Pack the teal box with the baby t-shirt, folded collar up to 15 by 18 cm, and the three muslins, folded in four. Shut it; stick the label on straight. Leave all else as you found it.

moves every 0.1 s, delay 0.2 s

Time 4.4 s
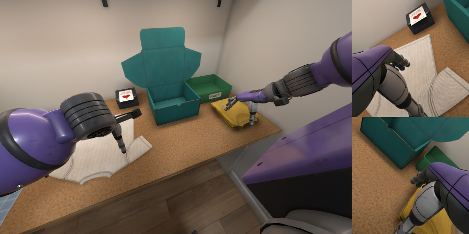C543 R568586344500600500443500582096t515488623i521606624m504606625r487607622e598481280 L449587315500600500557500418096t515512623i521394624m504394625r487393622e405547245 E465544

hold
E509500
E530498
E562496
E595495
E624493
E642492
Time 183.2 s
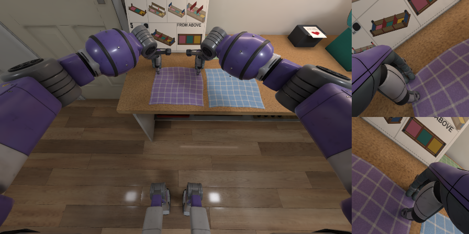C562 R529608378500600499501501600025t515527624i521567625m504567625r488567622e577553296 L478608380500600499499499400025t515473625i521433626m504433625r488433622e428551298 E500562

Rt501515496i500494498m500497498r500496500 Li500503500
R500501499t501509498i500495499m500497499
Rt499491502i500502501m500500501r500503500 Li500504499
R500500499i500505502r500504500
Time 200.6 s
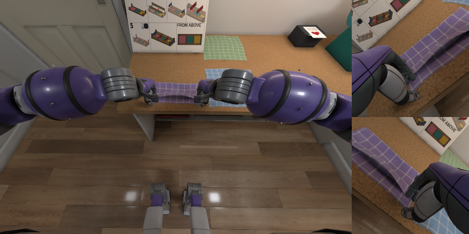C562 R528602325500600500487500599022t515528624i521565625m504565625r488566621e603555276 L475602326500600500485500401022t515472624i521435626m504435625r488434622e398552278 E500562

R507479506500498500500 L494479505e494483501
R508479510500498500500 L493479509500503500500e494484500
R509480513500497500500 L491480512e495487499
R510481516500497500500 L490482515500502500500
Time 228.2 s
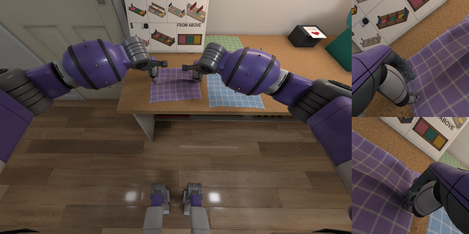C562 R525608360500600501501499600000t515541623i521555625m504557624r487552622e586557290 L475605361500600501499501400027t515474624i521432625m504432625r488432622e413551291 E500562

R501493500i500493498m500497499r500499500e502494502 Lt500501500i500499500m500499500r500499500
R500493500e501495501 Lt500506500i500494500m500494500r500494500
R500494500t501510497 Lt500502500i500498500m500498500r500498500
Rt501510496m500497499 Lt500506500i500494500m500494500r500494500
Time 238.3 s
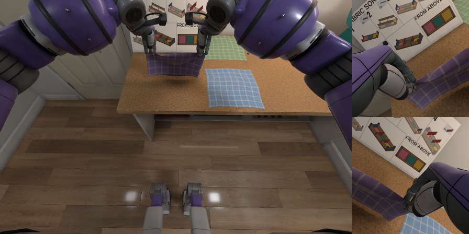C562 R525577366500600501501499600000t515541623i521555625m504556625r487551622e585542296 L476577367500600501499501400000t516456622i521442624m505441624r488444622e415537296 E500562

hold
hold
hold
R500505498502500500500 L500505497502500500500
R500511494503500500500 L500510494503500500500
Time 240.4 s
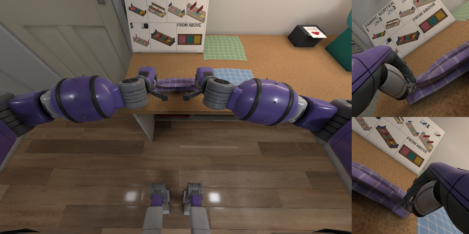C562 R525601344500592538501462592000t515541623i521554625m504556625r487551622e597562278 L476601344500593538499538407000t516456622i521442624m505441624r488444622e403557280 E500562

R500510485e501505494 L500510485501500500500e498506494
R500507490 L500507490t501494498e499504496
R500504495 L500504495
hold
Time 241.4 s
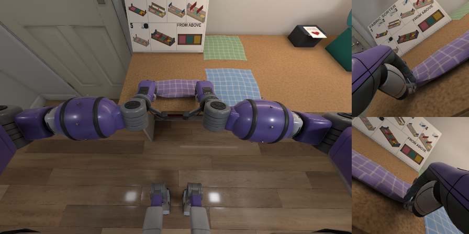C562 R525606335501590543501457590000t515541623i521554625m504556625r487551622e598566274 L476606336500590543499543410000t516456622i521442624m505441624r488444622e402562276 E500562

R500499502t499494501i500504500m500503500r500507500 L500499502i500496501m499497501r500494500
R500499502t499490501i500509501m500507501r500510500 L500499502t500511501i500493501m500494501r500493500
R500499502t500496500i500503500m500502500r500505501 L500499502t500503500i500498500m500498500r500498500
Rt500492500i500507500m500507500r500508500 L500499502t500506500i500494500m500494500r500494500
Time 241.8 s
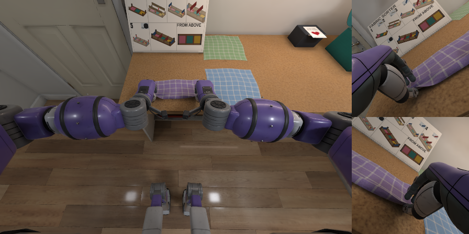C562 R525606336501590543501457590010t515534624i521559625m504560625r487559621e598565274 L476606336500590543499543410015t515468624i521438625m504438625r488437622e402561276 E500562

R500499501t500498500i500501500m500501500r500501500 L500499502t500506500i500494500m500494500r500495500
R500499502t500494500i500506500m500506500r500506500 Lm500495500
Ri500505500m500505500 L500499500t500502500i500499500m500499500r500499500
R500498498498500500500t500496500 L501496496496500500500t500505500i500497500m500497500r500496500
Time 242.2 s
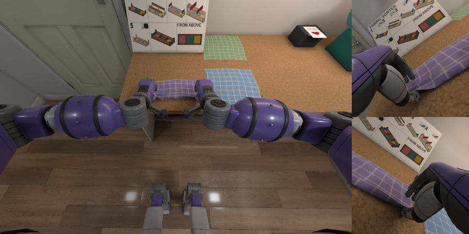C562 R525606337501590543501457590022t515528624i521565625m504566625r487566622e598565274 L476606337500590543499543410029t515475624i521431625m504431625r488430622e402561276 E500562

R500496495496500500500 L500491493492501500500t500503500i500498500m500498500r500498500
R501493496495500500500 L500485495489505502500t500506500i500495500m500495500r500495500
R500491497493500500500 L500483498488509503500t500502500i500498500m500498500r500498500
R501490498492499500500 L501483500488511503500t500506500i500493500m500493500r500493500
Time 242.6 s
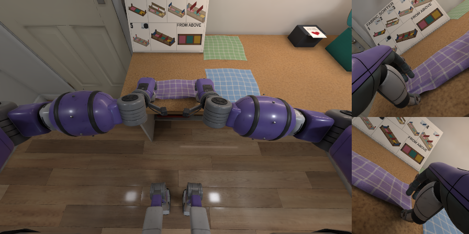C562 R525605336501592540501460592031t515524624i521570625m504571625r487570622e598565274 L476603335501593536498536407036t515479624i521428625m504428625r488427622e401560277 E500562

R501490499492499500500 L502486501490512503500i500495500m500495500
R502489500493499500500 L503487502492514503500
R502488500493498500500 L503489503493516502500e493479502
R504488500493497500500 L503490505494516502500
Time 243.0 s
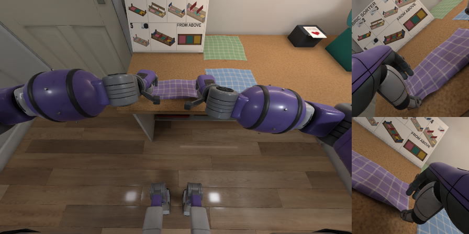C562 R526601334500595530500470596032t515524624i521570625m504571625r487570622e599561276 L476597335501598521480521404048t515484624i521421625m504421625r487421622e398551279 E500562

R505488500493497499500 L504491506495516501500
R507487500493496499500 L507492507495516501500
R509486500493495500500e511482499 L507492508495516501500
R513486501494495500500e513481496 L507494508495516502500
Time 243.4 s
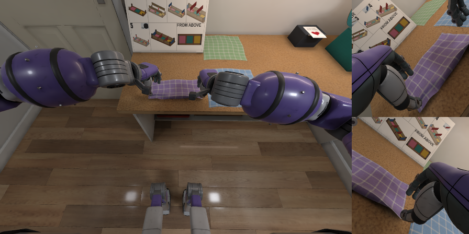C562 R527596334500598520496480598032t515524624i521570625m504571625r487571622e601557278 L478593336502599513458512410049t515485624i521421625m504421625r487420622e396544280 E500562

R514486501495495500500e513482494 L507495508495516502500
R516486501494495500500 L508496507495516502500
R517486501494495499500 L508498507495516501500
R518486501494495499500 L509499507497516501500
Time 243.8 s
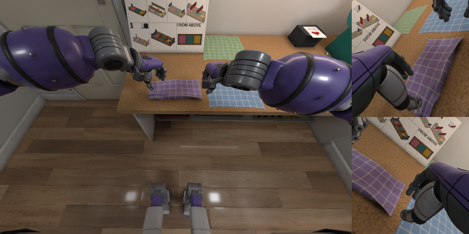C562 R532590334499599511488489599032t515524624i521570625m504571625r487571622e606549276 L481590339501600505438505422049t515485624i521421625m504421625r487420622e398538283 E500562

R518486501494496500500 L508499506499516500500
R517487500496496500500 L509500506500517500500e510496509
R517487500498496500500 L510500506500517500500
R517488500499496500500 L511501506500516500500
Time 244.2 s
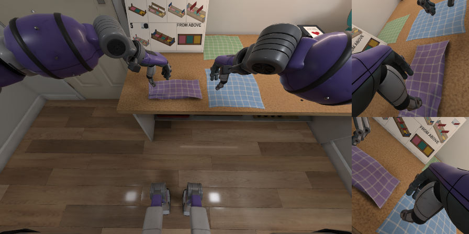C562 R540584334499600503482497598032t515524624i521570625m504571625r487571622e611543272 L485590342501600501421501439049t515485624i521421625m504421625r487420622e402537287 E500562

R517488500499496500500 L511502506500517500500
R517488500500496500500 L511503506500517500500
R518489500500497500500 L511503506500517500500
R519489500500497500500 L512503507501517500500
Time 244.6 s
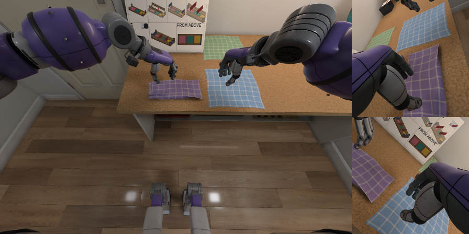C562 R547579334499600501476499597032t515524624i521570625m504571625r487571622e615538267 L490590344501600500408501460049t515485624i521421625m504421625r487420622e407537291 E500562

R519489500500496500500 L513504507501517500500
R519489500500496500500 L514505507500517500500
R519489500500497500500 L514506506500516500500
R515492500500498500500 L512504505500513500500
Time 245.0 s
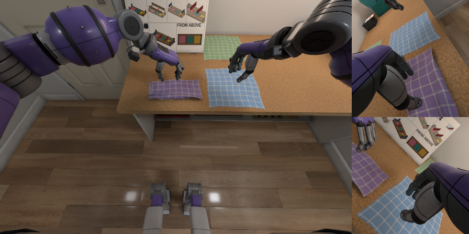C562 R555574334500600501470499595032t515524624i521570625m504571625r487571622e619535261 L495592347501600500401501484049t515485624i521421625m504421625r487420622e415540295 E500562

R511495500500498500500 L508503504500509500500
R505497500 L504502502500505500500
hold
hold
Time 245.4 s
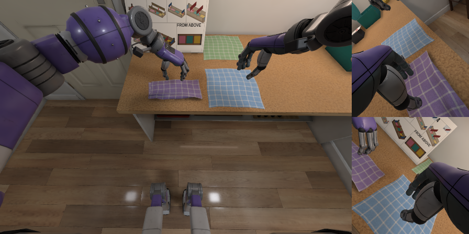C562 R561571334499600501467499594032t515524624i521570625m504571625r487571622e621533257 L499593349502600500400502501049t515485624i521421625m504421625r487420622e424542299 E500562

hold
L500512499500499500500e499502499
L500523499
L500529498500499500500
L501526498500498500500
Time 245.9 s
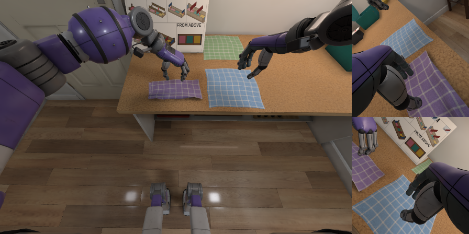C562 R561571334499600501467499594032t515524624i521570625m504571625r487571622e621532256 L499595349502600500400502501049t515485624i521421625m504421625r487420622e425542299 E500562

L501519499
L500509500
L500505500
L500505500
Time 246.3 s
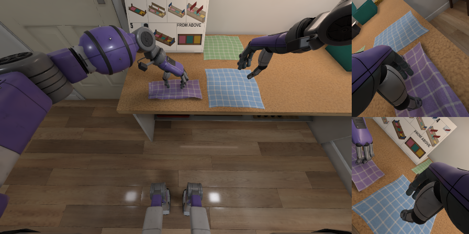C562 R561571334499600501467499594032t515524624i521570625m504571625r487571622e621532256 L500606349501600499400501499049t515485624i521421625m504421625r487420622e426547298 E500562

L500505500
L500504500
L500503499
hold
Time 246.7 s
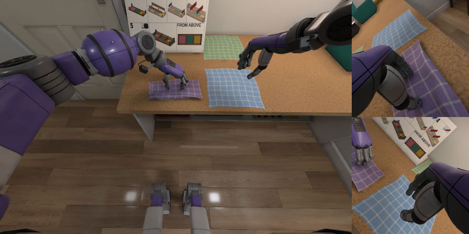C562 R561571334499600501467499594032t515524624i521570625m504571625r487571622e621532256 L500608349502600500400502499049t515485624i521421625m504421625r487420622e426549298 E500562

Lt501500500
hold
Lt501498500r500503500
Li500501500m500501500r500502500
Lt501496500i500502500r500505500
Lt501491500i500505500m500502500r500505500
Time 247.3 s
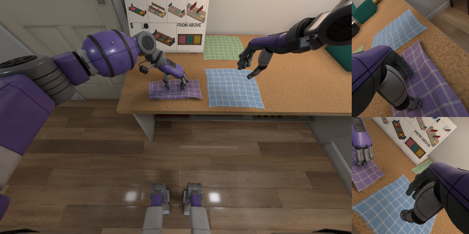C562 R561571334499600501467499594032t515524624i521570625m504571625r487571622e621532257 L500608349501600500400501499049t514486624i521421625m504421625r488421622e426549298 E500562

Lt501487498i500507499m500504499
Lt501485498i500508499m500505499r500503500
Lt501487498i500507499m500505499r500503500
Lt501494500m500504500r500504500
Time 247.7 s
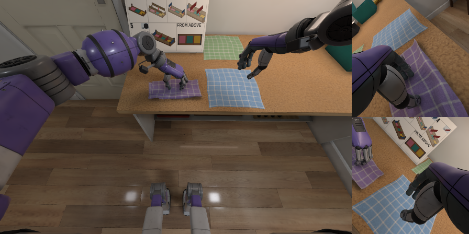C562 R561571334499600501467499594032t515524624i521570625m504571625r487571622e622532257 L500608348501600500400501499037t515478623i521427625m504424625r488426622e426549298 E500562

Lt500500501i500503500r500504500
Lm500502501r500504500
Lt500504501i500500501r500501500
Lt500507501i500498500m500499500r500497500
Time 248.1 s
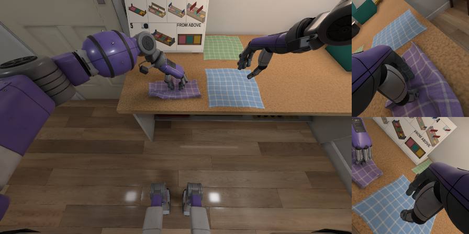C562 R561571334499600501467499594032t515524624i521570625m504571625r487571622e621532256 L500608348502600500400502499025t516470623i521431625m504429624r488431622e426549298 E500562

Lt500509501i500496500m500498500r500494500
Lt499509501
Lt500509501i500497500
Lt500507501i500500501m500501500r500501500
Lt500506501r500501500
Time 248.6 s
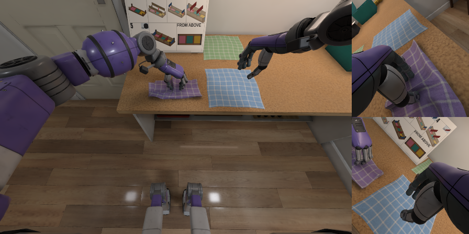C562 R561571334499600501467499594032t515524624i521570625m504571625r487571622e621532256 L500608348502600500400502499032t515475623i521428625m504428625r488427622e426549298 E500562

Lt500499500i500501500m500500501r500505500
Lt501492499i500503499m500501500
Lt501487498i500506499m500503500
Lt501486498i500506499m500504499
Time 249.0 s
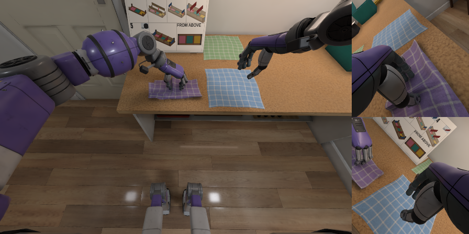C562 R561571334499600501467499594032t515524624i521570625m504571625r487571622e621532256 L500608348502600500400502499035t515478624i521428625m504428625r488430622e426549298 E500562

Lt501489498i500506499m500504499r500502500
Li500505499m500504499r500503500
Lt500496499m500504499r500504500
Lt500499500m500503500
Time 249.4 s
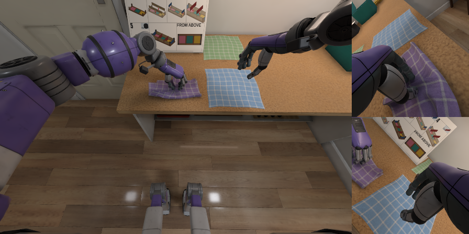C562 R561571334499600501467499594032t515524624i521570625m504571625r487571622e621532256 L500608348502600500400502499015t516463622i521434624m504432624r488433622e426549298 E500562

Lt500498500i500503500m500503500r500503500
Lt500498500
Lt500497499i500504499m500502500r500502500
Lt500497499i500504499m500502500r500502500
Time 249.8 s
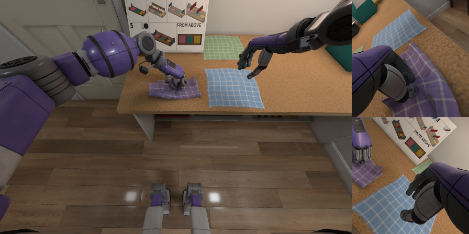C562 R561571334499600501467499594032t515524624i521570625m504571625r487571622e621532256 L500608348502600500400502499009t516461621i521437624m504435624r488437622e426549298 E500562

Lt500499500r500502500
Lt499502501i500500501
Lt499504502i500498501r500501500
Lt499505502m500500501r500501500
Lr500502500
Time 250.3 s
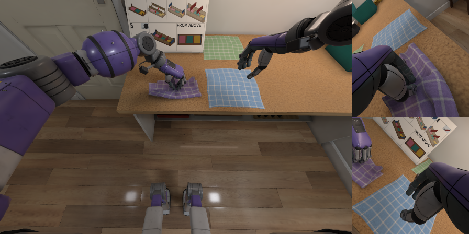C562 R561571334499600501467499594032t515524624i521570625m504571625r487571622e621532256 L500608348502600500400502499006t516460622i521440624m504437624r488439622e426549298 E500562

Lt500504501i500498501
Li500498501
Lt500503501
Lt500503501i500498501
hold
Lt500504501i500497501m500499501r500498500
Lt500506501i500496501m500498501r500495500
Lt500508501i500495501m500497501r500493500
Lt500508501i500495501m500496501r500494500
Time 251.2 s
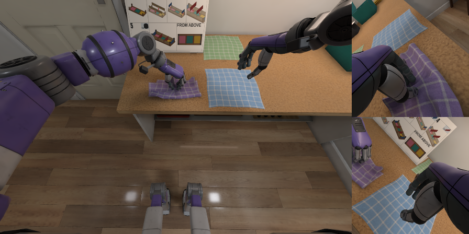C562 R561571334499600501467499594032t515524624i521570625m504571625r487571622e621532257 L500608348502600500400502499012t515465623i521439625m504437625r488440622e426549298 E500562

L500502500t500508501i500495501
Lt499507501m500496500
Lt499507501i501495500
Lt499507501i501495500m500496500r500499500
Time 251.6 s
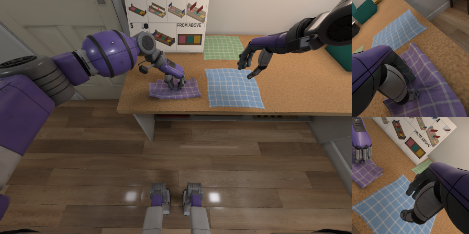C562 R561571334499600501467499594032t515524624i521570625m504571625r487571622e621532257 L500608348502600500400502499020t516470624i521436625m504435625r488433622e426549298 E500562

Lt499508501i501494500m500498500r500498500
Lt499510501i500494500m500498500r500497500
Lt499511501r500497500
Lt499512500i500499500m500498500r500497500
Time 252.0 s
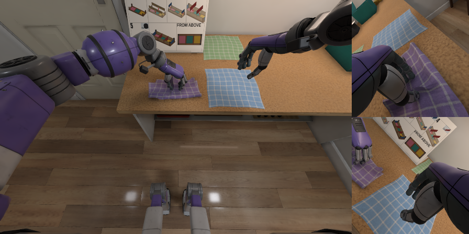C562 R561571334499600501467499594032t515524624i521570625m504571625r487571622e621532257 L500608348502600500400502499027t515473624i522430625m504431625r488432622e426549298 E500562

Lt500511500m500497500r500497500
Lt500511500i500499500m500496500r500496500
Lt500509500
Lt501509500i499496500m500496500r500496500
